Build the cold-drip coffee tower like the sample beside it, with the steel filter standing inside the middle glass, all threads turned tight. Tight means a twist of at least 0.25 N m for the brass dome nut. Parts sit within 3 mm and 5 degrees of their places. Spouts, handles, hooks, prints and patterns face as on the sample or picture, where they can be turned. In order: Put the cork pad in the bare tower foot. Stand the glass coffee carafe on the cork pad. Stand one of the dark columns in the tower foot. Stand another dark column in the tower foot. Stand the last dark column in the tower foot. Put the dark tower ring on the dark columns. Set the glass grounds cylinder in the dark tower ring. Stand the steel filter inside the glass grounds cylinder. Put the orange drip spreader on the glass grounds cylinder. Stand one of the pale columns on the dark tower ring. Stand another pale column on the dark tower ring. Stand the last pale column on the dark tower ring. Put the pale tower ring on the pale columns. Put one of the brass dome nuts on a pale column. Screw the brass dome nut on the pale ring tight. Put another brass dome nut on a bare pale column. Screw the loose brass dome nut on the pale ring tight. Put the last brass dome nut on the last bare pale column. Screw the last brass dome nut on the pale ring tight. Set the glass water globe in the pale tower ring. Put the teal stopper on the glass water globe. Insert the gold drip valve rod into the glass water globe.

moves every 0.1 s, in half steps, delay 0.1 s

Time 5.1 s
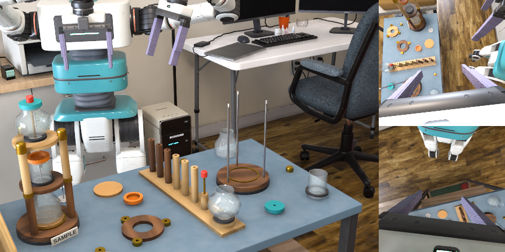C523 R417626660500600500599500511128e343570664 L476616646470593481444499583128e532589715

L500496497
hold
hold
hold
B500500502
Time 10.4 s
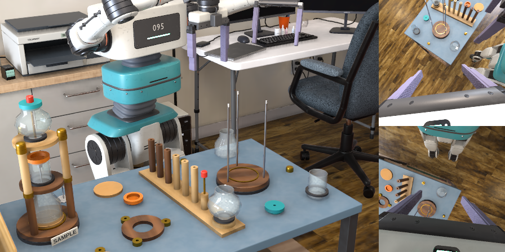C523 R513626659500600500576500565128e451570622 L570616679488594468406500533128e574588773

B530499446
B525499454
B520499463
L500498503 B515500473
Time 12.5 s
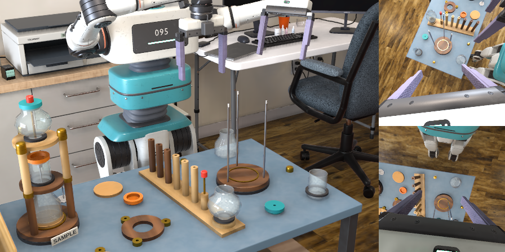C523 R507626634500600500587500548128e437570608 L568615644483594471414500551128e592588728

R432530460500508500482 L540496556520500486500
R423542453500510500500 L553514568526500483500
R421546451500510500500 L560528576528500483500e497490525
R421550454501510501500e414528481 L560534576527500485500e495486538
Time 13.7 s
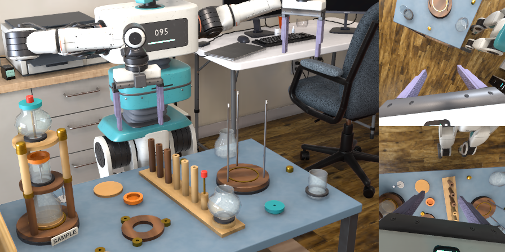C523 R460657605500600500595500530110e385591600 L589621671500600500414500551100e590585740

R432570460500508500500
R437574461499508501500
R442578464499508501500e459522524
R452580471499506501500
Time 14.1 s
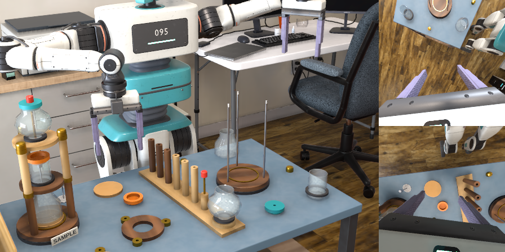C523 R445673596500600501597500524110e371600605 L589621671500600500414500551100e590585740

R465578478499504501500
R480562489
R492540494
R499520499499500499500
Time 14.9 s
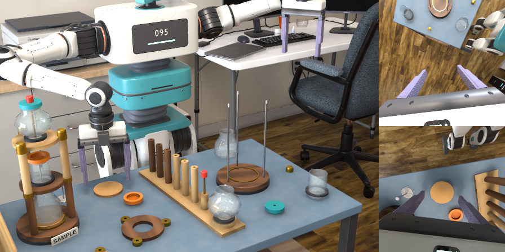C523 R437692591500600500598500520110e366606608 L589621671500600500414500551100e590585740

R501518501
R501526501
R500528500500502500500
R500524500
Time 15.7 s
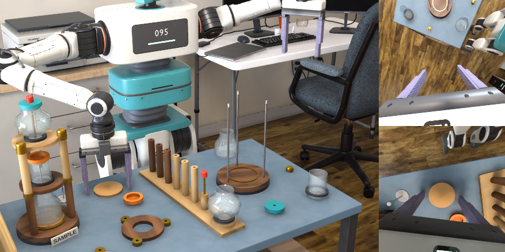C523 R437699591500600500598500520110e368608607 L589621671500600500414500551100e590585740

hold
hold
hold
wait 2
R500498500
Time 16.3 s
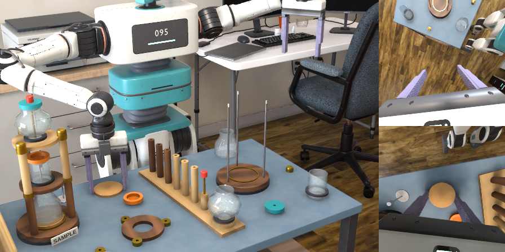C523 R437699591500600500598500520083e368608607 L589621671500600500414500551100e590585740

R500484500
R500466500
R503442500
R504420499
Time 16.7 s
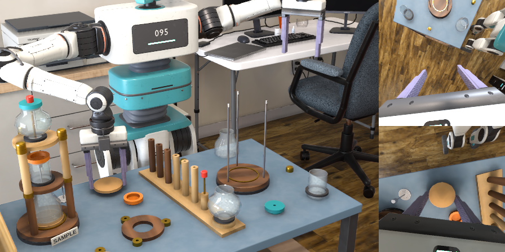C523 R437694591500600500598500520083e367607608 L589621671500600500414500551100e590585740

R508406500501502501500
R514400503501504501500e506466497
R523398503500506500500e517464492
R527398502500508500500e523462489
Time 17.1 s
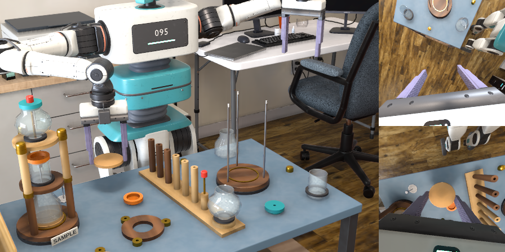C523 R440673591500600500598500517083e366601608 L589621671500600500414500551100e590585740

R534402503501512501500
R541404505501514501500
R549408505500514500500
R557412506500516500500
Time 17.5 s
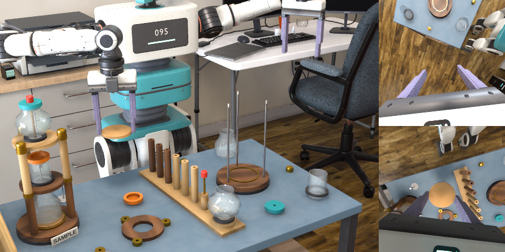C523 R448651592500600500600500508083e373593605 L589621671500600500414500551100e590585740

R565418506500520500500
R572426508500522500500e572448488
R581434508500524500500
R586440508499526499500
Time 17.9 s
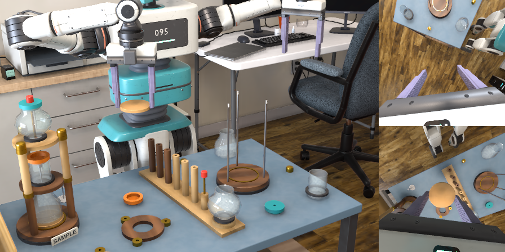C523 R463633594499600500600501493083e388583601 L589621671500600500414500551100e590585740

R590448509500526497500
R593456509500528497500
R599466509499530499500
R602476509499530499500e602470518
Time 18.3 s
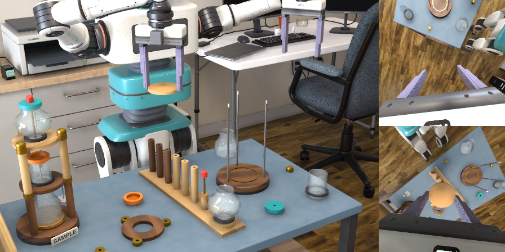C523 R483622596500600501596501471083e408574601 L589621671500600500414500551100e590585740

R605486509499530499500e600476525
R605492509499532499500
R605502509499532499500
R605512509499532499500
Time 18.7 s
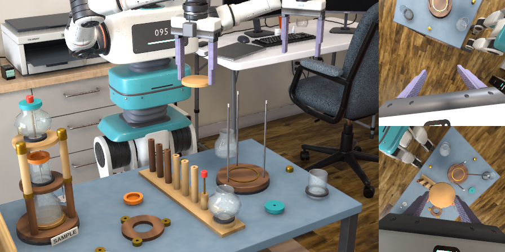C523 R506619598499600501586501449083e431569606 L589621671500600500414500551100e590585740

R602526509499530499500
R598536508499530499500
R586552505499526499500
R572568505499520499500
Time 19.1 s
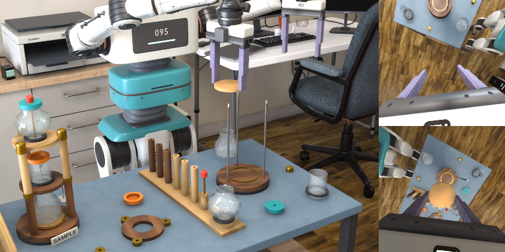C523 R528625601499600501572501430083e455573617 L589621671500600500414500551100e590585740

R542584500499512499500
R517596497
R501602496499502499500
R499604499
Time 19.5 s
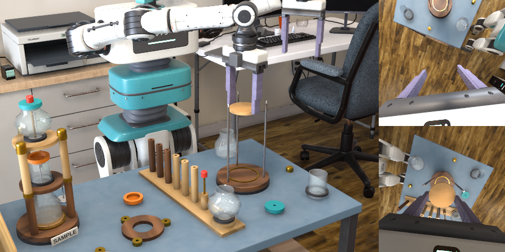C523 R536644601499600500566501425083e464583620 L589621671500600500414500551100e590585740

R500606500
R500606500
R500604500
R500604500
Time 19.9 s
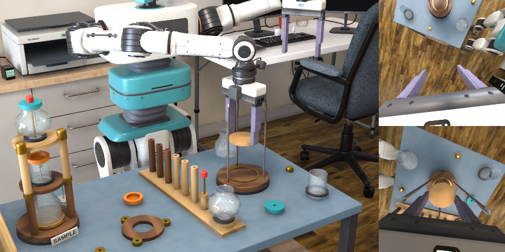C523 R536668601499600500566501425083e463594615 L589621671500600500414500551100e590585740

R500598500e506544500
R500586500
R500560500
R500538500
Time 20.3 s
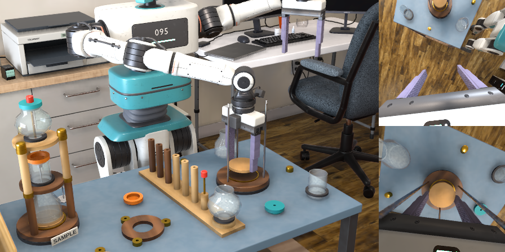C523 R536688602499600500566501425083e464604615 L589621671500600500414500551100e590585740

R501516499
R500504500
R500500500
hold
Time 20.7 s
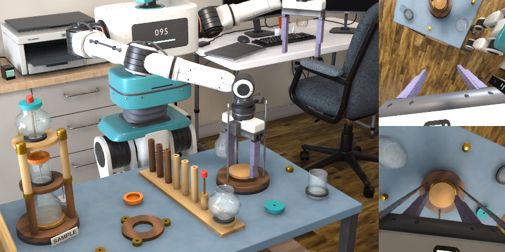C523 R536691602500600500566500425083e464607615 L589621671500600500414500551100e590585740

hold
hold
R500502500499500499500
R500506500
R501508499
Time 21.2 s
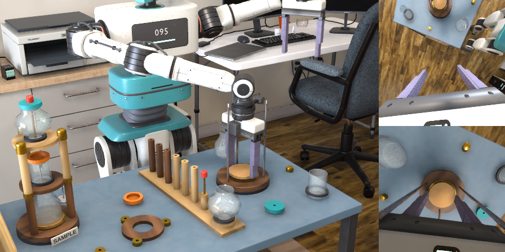C523 R536692601500600500566500425083e464607615 L589621671500600500414500551100e590585740

R500510500
R500508500
R500506500
hold
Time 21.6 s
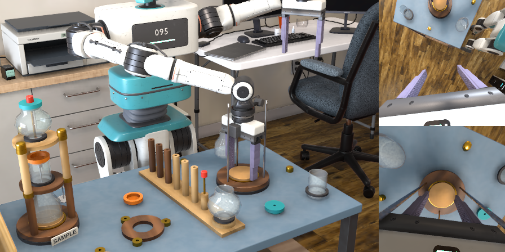C523 R536693601500600499566499425083e464608615 L589621671500600500414500551100e590585740

hold
R500502500499500501511 L500500500
hold
hold
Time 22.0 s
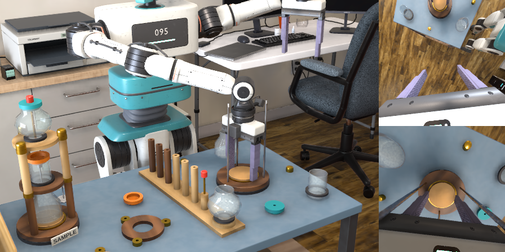C523 R536693601499600499566500425083e465608615 L589621671500600500414500551100e590585740

hold
hold
hold
R500492500
R500478500
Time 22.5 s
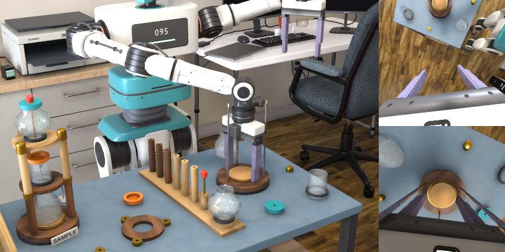C523 R536694601499600499566500425094e465608616 L589621671500600500414500551100e590585740

R501454499
R500428500
R500406500
R500398500
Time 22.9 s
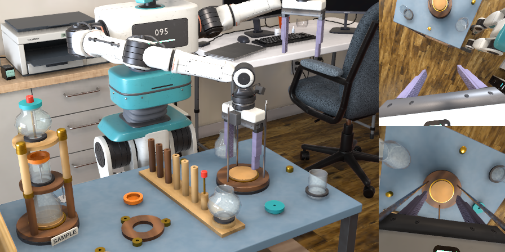C523 R536681601500600499566499425094e464603614 L589621671500600500414500551100e590585740

R490400504503498497500
R473404510506496494500
R456414518511496489500
R442428532517494483500
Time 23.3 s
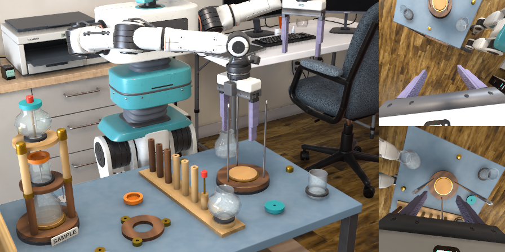C523 R533659603503600501567499426094e458590611 L589621671500600500414500551100e590585740

R437444545521490479484
R443458553524490476500e393494457
R454472559527490476500e406508467
R467480563528488478500
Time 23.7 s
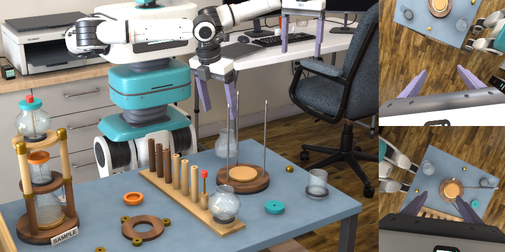C523 R520647613520597517572498430082e434585601 L589621671500600500414500551100e590585740

R480490568528488478500
R494496571528490478500
R505502574528490480500
R516510577528488480500
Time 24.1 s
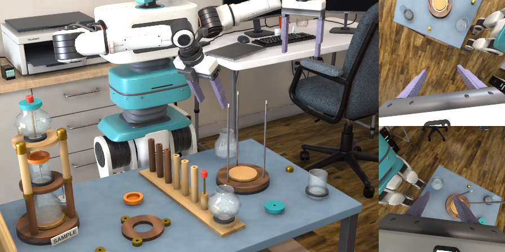C523 R516645628533586538577499436078e420591596 L589621671500600500414500551100e590585740

R529522578528488480500
R543532578528490480500
R546546570524492482500
R541562553519494487500
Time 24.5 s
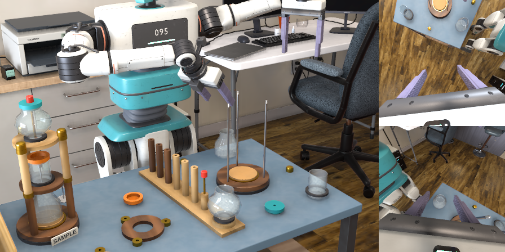C523 R524651645541571558582500443078e421604595 L589621671500600500414500551100e590585740

R528576531510496493500e525556509
R513586513e510544507
R503576503
R500554500
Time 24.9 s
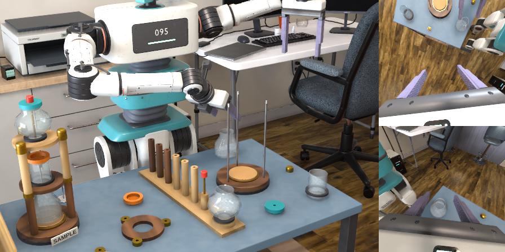C523 R528668651542565564584500445078e426617596 L589621671500600500414500551100e590585740

R499530499500500500500
R500512500
hold
hold
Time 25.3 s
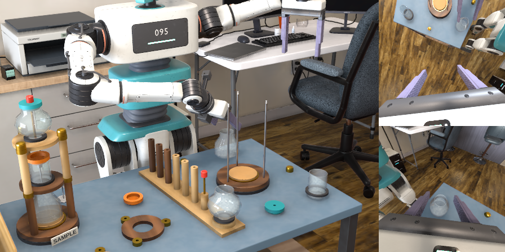C523 R529674651542565564584499445078e426622597 L589621671500600500414500551100e590585740

hold
R499508501
R499516501
R499526501
R500530500
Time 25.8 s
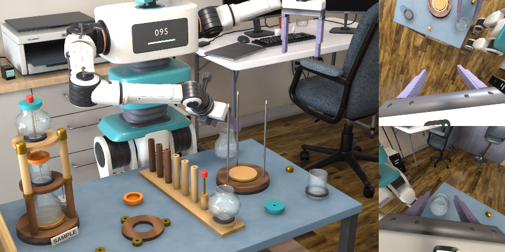C523 R528676651542565564584499445078e426623597 L589621671500600500414500551100e590585740

R500524500
R500516500
R500510500
hold
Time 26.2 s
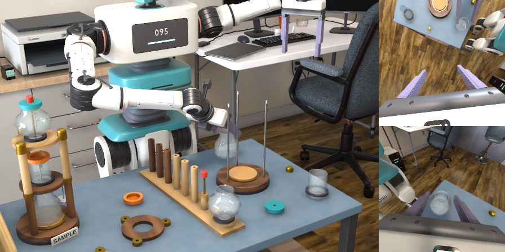C523 R528681651542565564584500445078e426626598 L589621671500600500414500551100e590585740

hold
R500498500500500500460
hold
hold
hold
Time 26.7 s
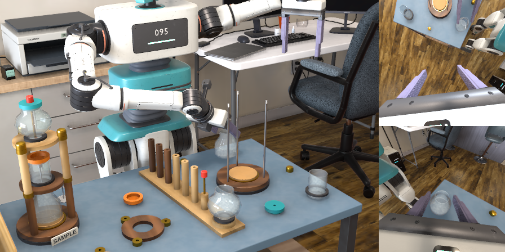C523 R528681651542565564584499445062e426626598 L589621671500600500414500551100e590585740

hold
hold
R500498500
R500486500
R500470500
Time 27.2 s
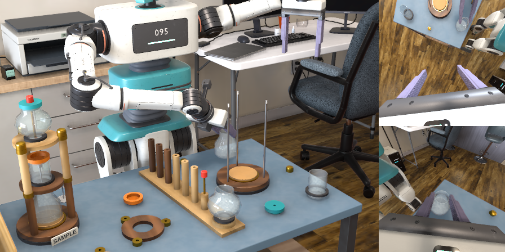C523 R528681651542565564584500445047e426626598 L589621671500600500414500551100e590585740

R500444500
R500420500
R500402500
R500396500e497442491
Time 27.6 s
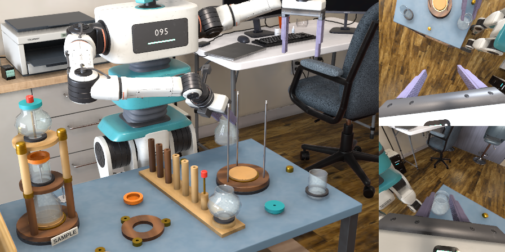C523 R528666651542565563583499445047e426620597 L589621671500600500414500551100e590585740

R500396500503500500500e500444494
R500396500e500450497
R500394500e503448500
R500396500
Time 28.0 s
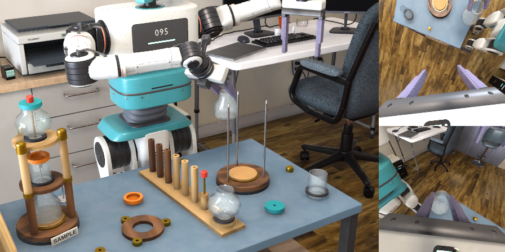C523 R528643651542564564583500445047e426608595 L589621671500600500414500551100e590585740

R501398499
R503400494
R506408472500504500500
R512422446500510500500
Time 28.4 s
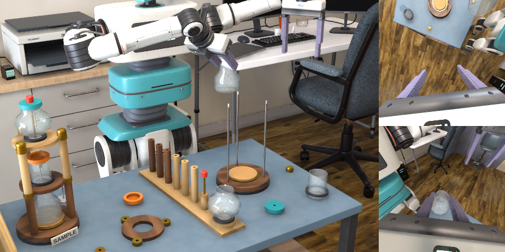C523 R528621650542565564583500445047e428596596 L589621671500600500414500551100e590585740

R516440422501512499500
R518458407500514497500
R521476398499516499500
R521488396500518500500
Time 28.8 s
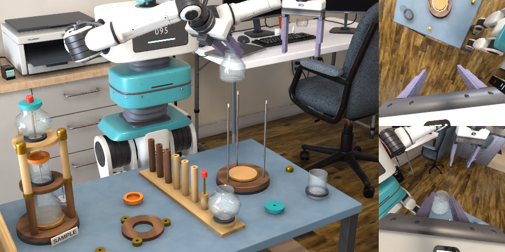C523 R532609632549564559578500437047e428591597 L589621671500600500414500551100e590585740

R521500396500518500500
R521512398499516499500
R518528415499514499500
R512544435500512500500e508512500
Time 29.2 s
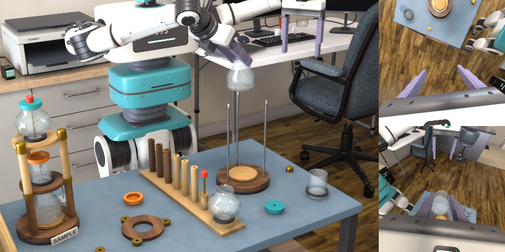C523 R536610609555564553569500428047e432591598 L589621671500600500414500551100e590585740

R507564465
R502580490
R500594500
R499600499
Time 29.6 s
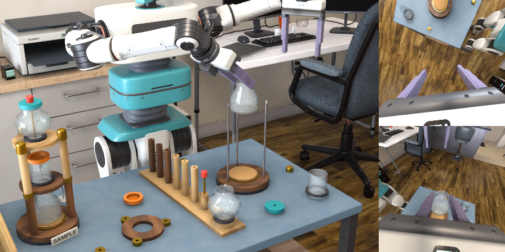C523 R538625603557564551566500425047e432597597 L589621671500600500414500551100e590585740

R500604500
R500604500
R499604501
R500602500
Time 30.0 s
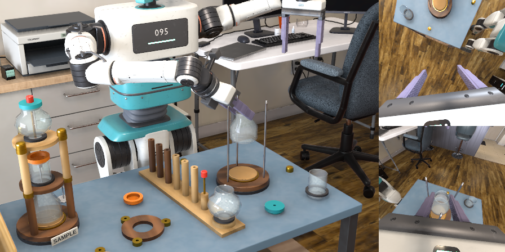C523 R538648603557564551567500425047e429609596 L589621671500600500414500551100e590585740

R500594500
R500584500
R500560500
R500536500e503510503
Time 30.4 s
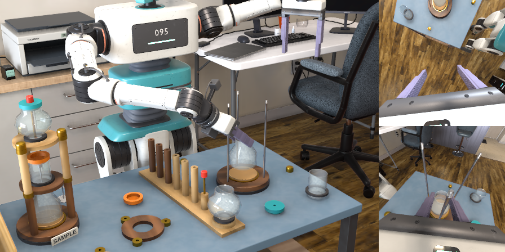C523 R538668603557564551567500425047e430620597 L589621671500600500414500551100e590585740

R500516500
hold
hold
hold
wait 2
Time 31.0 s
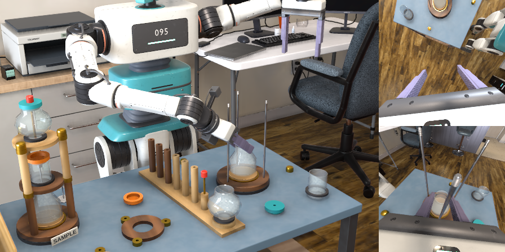C523 R538672603557564551566500425047e430621598 L589621671500600500414500551100e590585740

R500502500497500500500
R500506500
R500508500
R500508500
hold
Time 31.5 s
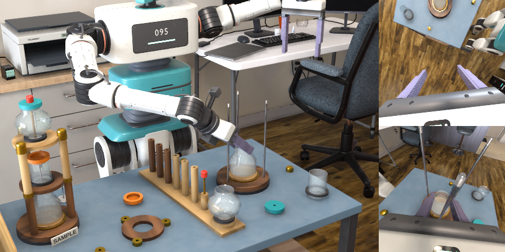C523 R538673603557565550566499425047e430621598 L589621671500600500414500551100e590585740

hold
hold
R500500500500500500511
hold
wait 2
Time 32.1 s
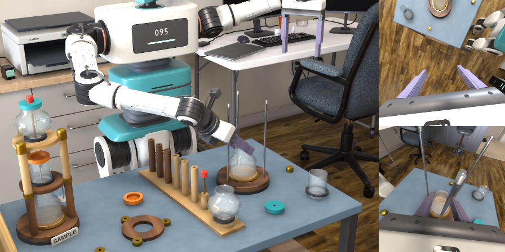C523 R538673603557565550566499425058e430622598 L589621671500600500414500551100e590585740

R499498499
R493490493
R482480484
R466464471
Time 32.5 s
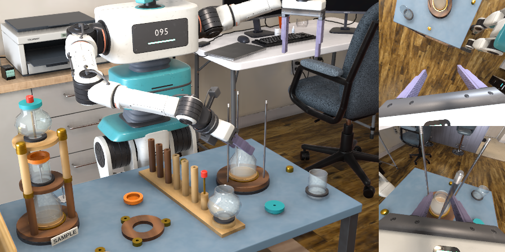C523 R537671602557565550566499425058e429621598 L589621671500600500414500551100e590585740

R454448459
R445444458
R438450468500500500478
R422460484
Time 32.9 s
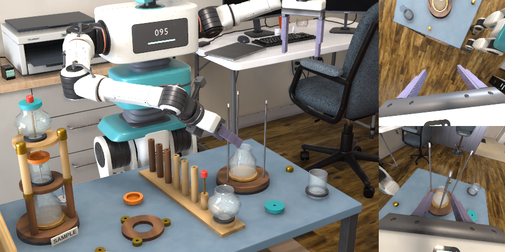C523 R526661594558565550566499425058e422617595 L589621671500600500414500551100e590585740

R408470498
R401480508
R399490515
R399502520e407494516
